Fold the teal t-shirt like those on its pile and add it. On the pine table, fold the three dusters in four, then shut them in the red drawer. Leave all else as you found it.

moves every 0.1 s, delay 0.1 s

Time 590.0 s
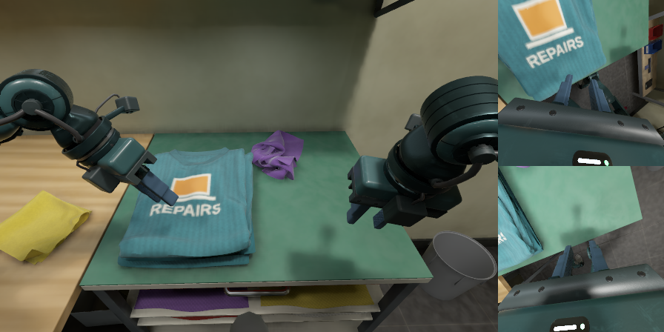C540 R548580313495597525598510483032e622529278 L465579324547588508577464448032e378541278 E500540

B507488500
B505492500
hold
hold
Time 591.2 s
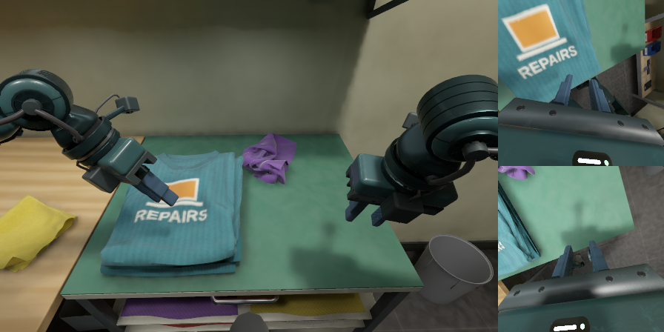C540 R547581316495597526598509483032e621529279 L465579324547588508577464448032e378541278 E500540

R492508541503503498500
R491509545503503497500
R492509544503503497497e477498523
R492509542503503497500e480500520
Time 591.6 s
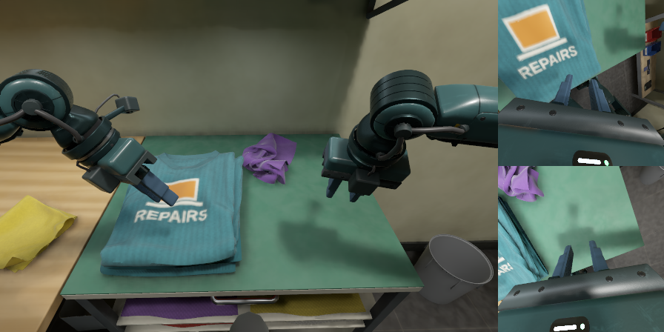C540 R544584333500596529598506479032e614530288 L465579324547588508577464448032e378541278 E500540

R492508540504503498500e479504519
R493509537504503498500e479502517
R493509534503503498500e480501515
R493508532502503498500e479504515
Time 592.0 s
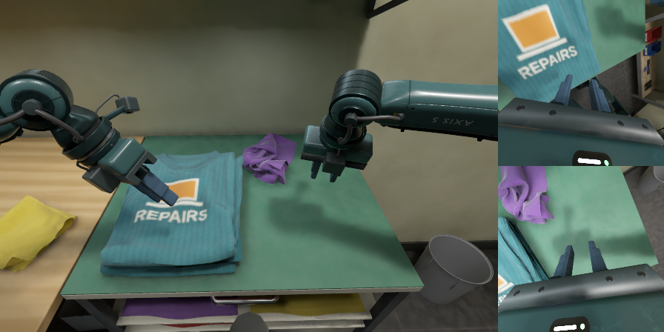C540 R541588350505594533597504474029e605530297 L465579324547588508577464448032e378541278 E500540

R494509530501503499500
R494510529501504500500
R493510528501504500500
R493510527500503499500
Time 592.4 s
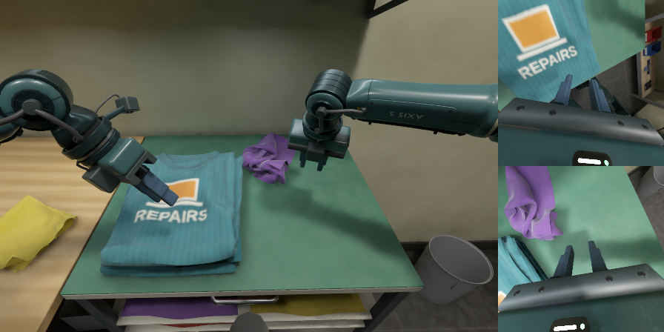C540 R538593363508594533595502469029e596533303 L465579324547588508577464448032e378541278 E500540

R494510527500503499500
R494510525501504500500
R494510523501504500500
R495510521500503499500
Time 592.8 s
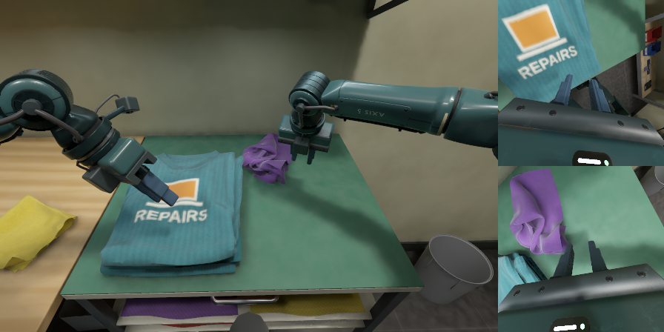C540 R536598375511594532593501463029e586536308 L465579324547588508577464448032e378541278 E500540

R495511520500503499500
R495510519501504500500
R495510516501504500500
R497507511
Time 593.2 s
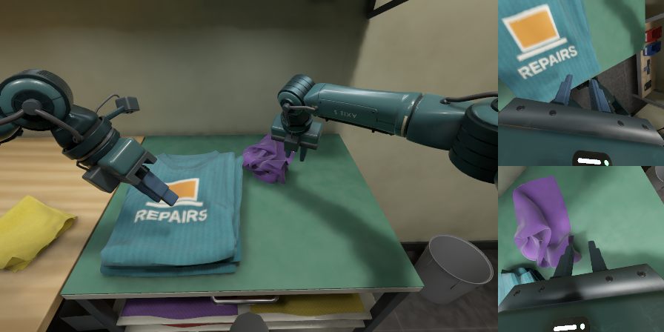C540 R534603384514594531591500458029e576540311 L465579324547588508577464448032e378541278 E500540

R498505506500501499500
hold
hold
hold
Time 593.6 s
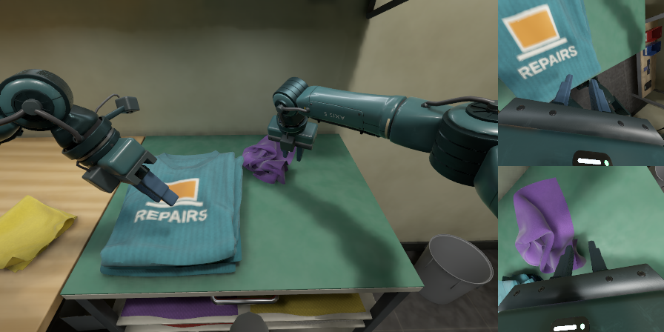C540 R533605386515594530590499457029e571542312 L465579324547588508577464448032e378541278 E500540

hold
hold
R500499501
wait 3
R500499498501498499500
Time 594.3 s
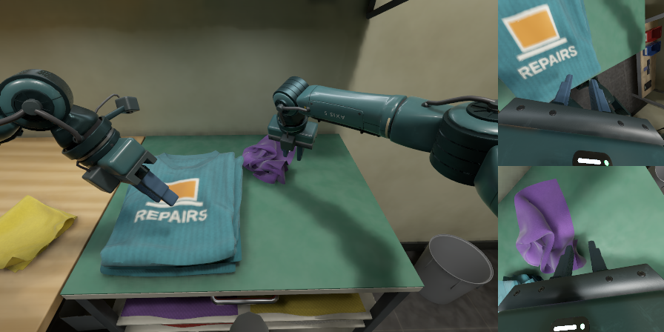C540 R533604387515594531590500457029e571541312 L465579324547588508577464448032e378541278 E500540

R500498496501495498500
R500497494502491497500
R501496491502486495497
R500495490502485494500
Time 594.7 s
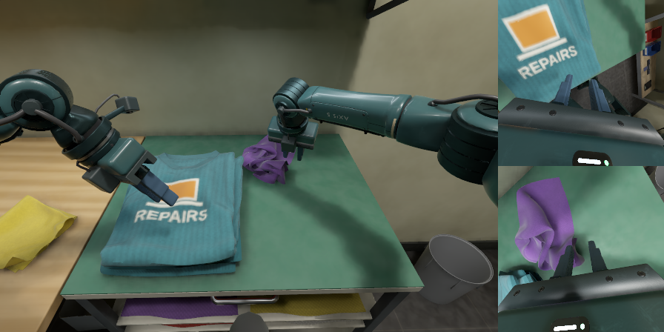C540 R533603385515593534593498464029e574540312 L465579324547588508577464448032e378541278 E500540

R500495490503485493500
R500497490503485493500
R500497491502485494500
R500497492502485494500
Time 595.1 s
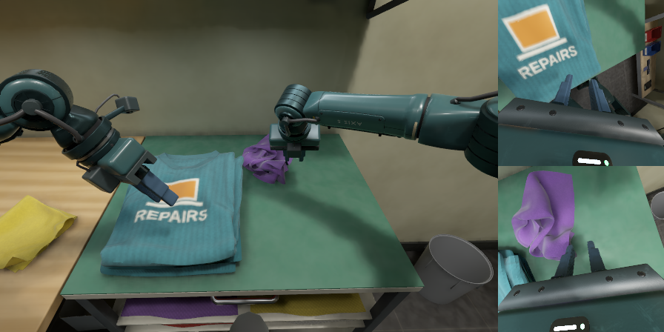C540 R532601380516590542598489487026e580538310 L465579324547588508577464448032e378541278 E500540

R499498492503484494500
R499498492503485494500e510492496
R499498492503485494500
R498498493502485494500
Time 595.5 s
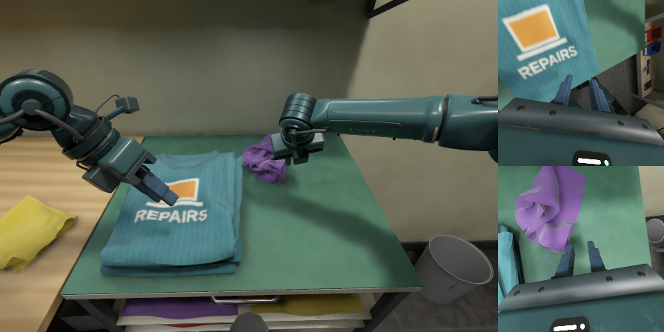C540 R532600376513586549598480509026e584535308 L465579324547588508577464448032e378541278 E500540

R498499494502485493497
R499499495503485493500
R499499496503485494500
R498499497502484494500
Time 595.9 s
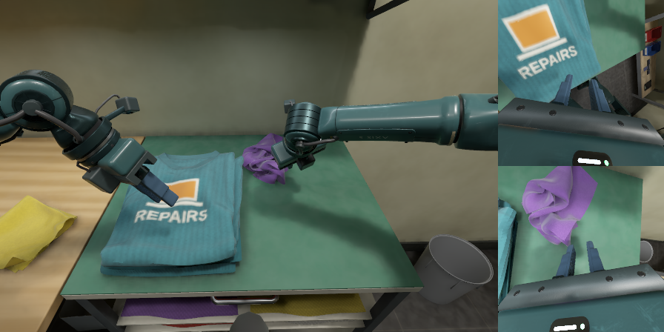C540 R531600374509583555590469531023e588533307 L465579324547588508577464448032e378541278 E500540

R498500497502485494500
R498500498503485494500
R499500499503485494500
R499500500504486493500
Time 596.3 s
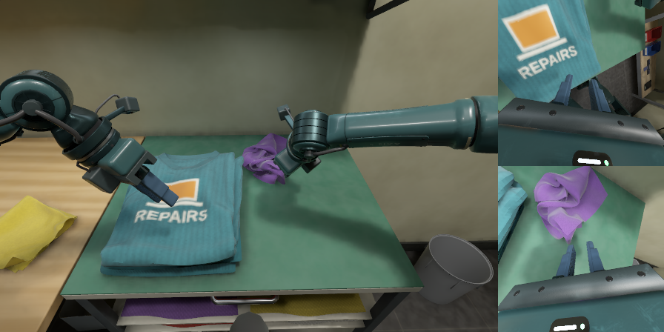C540 R530599372503580560577460549023e591532306 L465579324547588508577464448032e378541278 E500540

R498500501506486492500
R498500501506486492500e500494499
R498501501506487492497
R497502501506487492500
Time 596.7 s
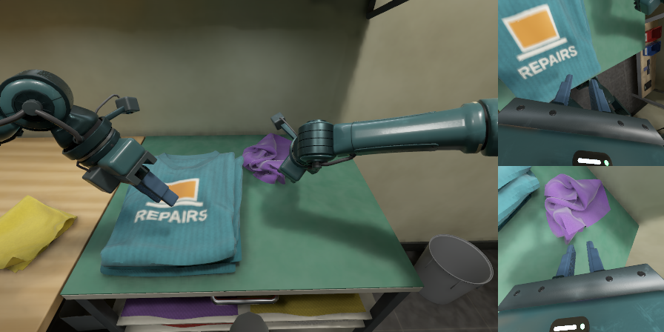C540 R530599373498575567559447561023e592530305 L465579324547588508577464448032e378541278 E500540

R498503501506487492500
R498504501506487492500
R498505501506487491500
R497505501507487491500
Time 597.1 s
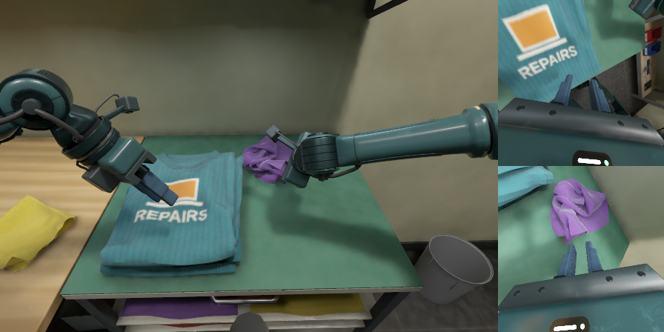C540 R528600373493568573539435565020e593530304 L465579324547588508577464448032e378541278 E500540

R497505501507487492500
R497506500506487492500
R497507500506487492500
R497508500506486492500
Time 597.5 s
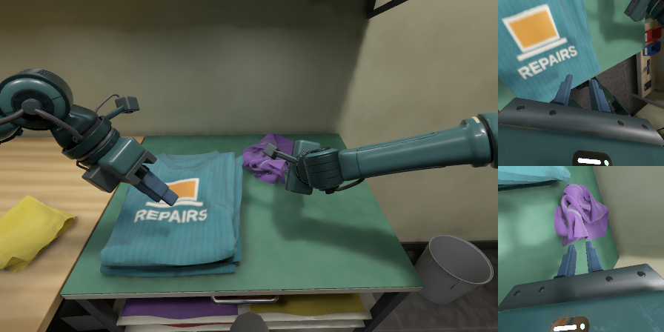C540 R527603373487562577516424563020e594532304 L465579324547588508577464448032e378541278 E500540

R496508500506487492497e506512498
R497507500505489493500e508516497
R494506499504491495500e511526495 Le500499501
R493506499503491496500e518549487
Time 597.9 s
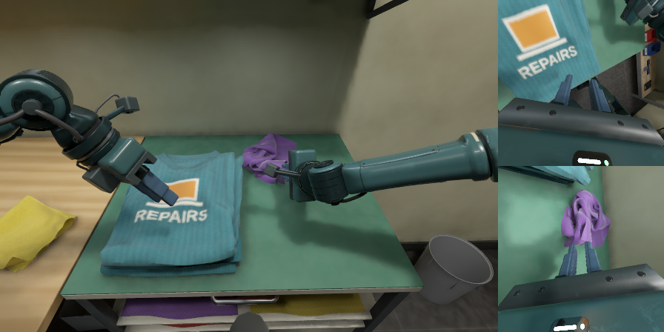C540 R526606373479557579495418558017e596537303 L465579324547588508577464448032e378541278 E500540

R494505499503492497500e519564480
R500503501503495497500e513562477
R503503501e506542483
Re502517492
